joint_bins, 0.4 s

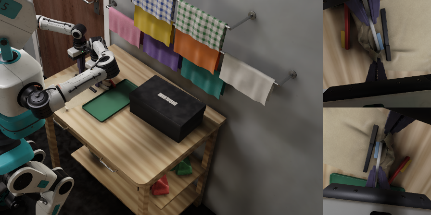R joints 102 13 -111 80 105 -74 -34, 498 -41 20, 0 0 -100, 99 13 0, 10. L joints 85 24 -89 86 86 -89 -29, 499 97 15, -1 0 -100, -100 1 1, 4. Torso joints 280. Base. Camera -542 -1353 1480, 55 46 -70, 69 -72 7

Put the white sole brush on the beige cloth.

129 134 128 132 127 127 126 0 128 128 128 128 128 128 128 11 128 128 128 128
